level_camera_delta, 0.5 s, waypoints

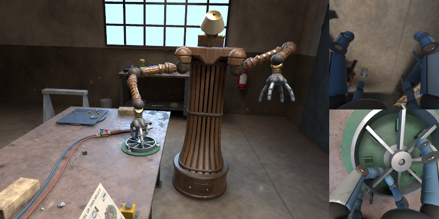R -178 787 1640, 4 99 -13, -96 0 -28, 11, tips 0 -15 178, 116 0 177, 0 16 177, -116 0 177. L 792 408 1549, -2 95 -32, 74 23 63, 195, tips 0 110 179, 110 0 179, 0 -110 179, -110 0 179. Base. Camera 1571, 1 31 95, 100 -3 0

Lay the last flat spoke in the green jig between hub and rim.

R500427500500500500502t500499500i522500487m500501501r482500490 B500500500
